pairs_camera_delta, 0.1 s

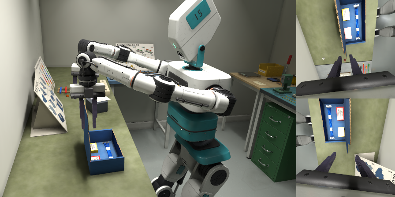R -321 -9 1313, -13 90 41, -98 -6 -17, 80. L -236 106 1030, -2 97 24, 94 -6 32, 32. Base. Camera 1564, 6 -93 -36

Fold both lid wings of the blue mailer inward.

R: position x=-10 y=-2 z=-16 rotation rx=+5.4 ry=-8.0 rz=-4.7 | L: position x=+0 y=+0 z=+0 rotation rx=+0.0 ry=+0.5 rz=+0.2
